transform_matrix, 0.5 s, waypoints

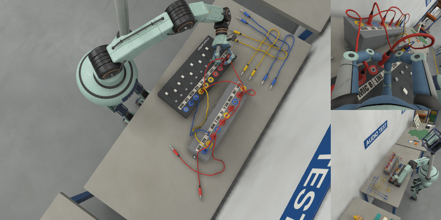R 410 343 967, 53 -83 -20, -85 -53 -2, 8, tips 0 -16 131, 8 7 129, -4 8 130. Base. Camera 433 -218 2143, -11 17 -98, 84 54 0
matrix: 0.087 -0.846 0.526 0.410 -0.183 -0.533 -0.826 0.343 0.979 -0.025 -0.201 0.967; gripper: 0.008; thumb: 0.000 -0.016 0.131; index: 0.008 0.007 0.129; middle: -0.004 0.008 0.130
base: 0.000 0.000 0.000

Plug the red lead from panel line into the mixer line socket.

matrix: 0.127 -0.847 0.516 0.413 -0.201 -0.531 -0.823 0.342 0.971 0.001 -0.238 0.963; gripper: 0.000; thumb: 0.000 0.001 0.121; index: -0.006 -0.004 0.116; middle: 0.010 -0.005 0.115
